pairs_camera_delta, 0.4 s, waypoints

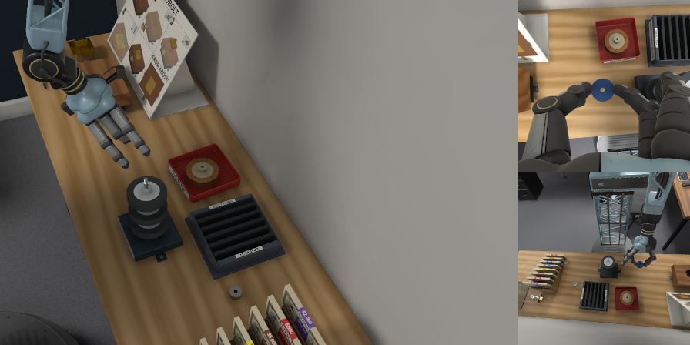R -326 -110 1357, 40 47 79, 35 72 -60, 35, tips 0 -32 176, 30 102 173, 0 26 178, -30 97 175. Camera 1944, 9 -67 -74

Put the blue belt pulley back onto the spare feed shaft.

position x=+28 y=+17 z=-71 rotation rx=-1.7 ry=+12.1 rz=+11.9 grip=-15 thumb thumb_x=+0 thumb_y=+12 thumb_z=-3 index index_x=+0 index_y=-8 index_z=+3 middle middle_x=+0 middle_y=-18 middle_z=-6 ring ring_x=+0 ring_y=-3 ring_z=+1
